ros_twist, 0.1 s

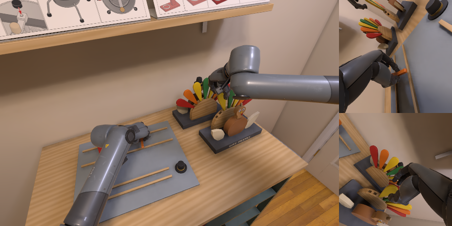R 646 -244 229, 11 -36 -93, 99 14 6, 37, tips 17 20 123, 26 73 124, 6 74 125, -13 40 66. L 695 97 48, 44 -1 -90, -26 96 -13, 0, tips 15 -36 123, 25 -59 124, 6 -44 69, -13 -40 61. Camera 195 109 592, 73 -22 -64, -33 -94 -5

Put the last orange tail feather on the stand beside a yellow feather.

right_twist: {linear: {x: -0.019, y: 0.130, z: 0.063}, angular: {x: 0.55, y: 0.33, z: -0.31}}
right_gripper: {position: 0.037}
right_thumb: {thumb_x: 0.000, thumb_y: 0.000, thumb_z: 0.000}
right_index: {index_x: 0.000, index_y: 0.000, index_z: 0.000}
right_middle: {middle_x: 0.000, middle_y: 0.000, middle_z: 0.000}
right_ring: {ring_x: 0.000, ring_y: 0.000, ring_z: 0.000}
left_twist: {linear: {x: -0.045, y: -0.033, z: 0.150}, angular: {x: 0.11, y: -0.56, z: -0.23}}
left_gripper: {position: 0.000}
left_thumb: {thumb_x: 0.000, thumb_y: 0.000, thumb_z: 0.000}
left_index: {index_x: 0.000, index_y: 0.000, index_z: 0.000}
left_middle: {middle_x: 0.000, middle_y: 0.000, middle_z: 0.000}
left_ring: {ring_x: 0.000, ring_y: -0.010, ring_z: -0.014}
